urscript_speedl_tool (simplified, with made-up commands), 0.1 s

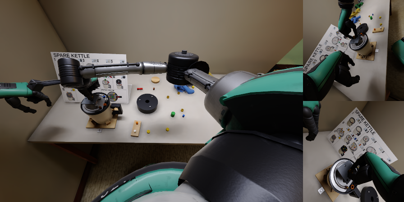R -269 378 331, 0 100 0, -40 0 92, 4, tips 18 32 124, 17 56 126, 6 45 63, -10 43 56, -22 42 51. L -447 369 256, -1 100 0, -75 0 -66, 22, tips 15 -21 124, 15 -73 125, 6 -43 74, -10 -40 66, -21 -39 60. Base. Head -32 48. Camera 567, 2 77 63, 100 -3 0

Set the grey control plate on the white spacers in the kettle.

right: speedl(in_tool([-0.005, 0.004, 0.002, 0.00, 0.00, 0.00]), a=5)
right: rq_move(255)
right: set_thumb([-0.008, -0.045, 0.015])
right: set_index([-0.008, 0.050, 0.020])
right: set_middle([0.000, 0.000, -0.009])
right: set_ring([0.000, 0.000, 0.000])
right: set_little([0.000, 0.000, 0.000])
left: speedl(in_tool([0.000, 0.000, 0.000, 0.00, 0.00, 0.00]), a=5)
left: rq_move(196)
left: set_thumb([0.000, 0.000, 0.000])
left: set_index([0.000, 0.000, 0.000])
left: set_middle([0.000, 0.000, 0.000])
left: set_ring([0.000, 0.000, 0.000])
left: set_little([0.000, 0.000, 0.000])
set_base([0.000, 0.000, 0.00])
set_head([0.00, 0.00])
